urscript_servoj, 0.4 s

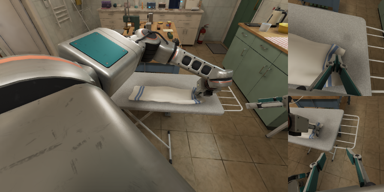R joints 82 11 -81 53 -97 67 -54, 741 26 1009, 21 61 -77, 94 -34 -1, 72. L joints 90 25 -111 78 -148 90 79, 718 284 911, 42 38 -82, 67 -74 0, 2. Torso joints 338. Camera 93 63 1429, 46 55 -69, 77 -64 0
servoj([1.4316, 0.1986, -1.4129, 0.9261, -1.6905, 1.1688, -0.9379]) # right
rq_move(127) # right
servoj([1.5754, 0.4340, -1.9440, 1.3679, -2.5744, 1.5771, 1.3792]) # left
rq_move(251) # left
set_torso([0.338])

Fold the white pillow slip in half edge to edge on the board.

servoj([1.4318, 0.1988, -1.4132, 0.9273, -1.6913, 1.1683, -0.9364]) # right
servoj([1.6218, 0.4880, -1.9487, 1.4537, -2.5723, 1.6094, 1.3735]) # left
rq_move(255) # left
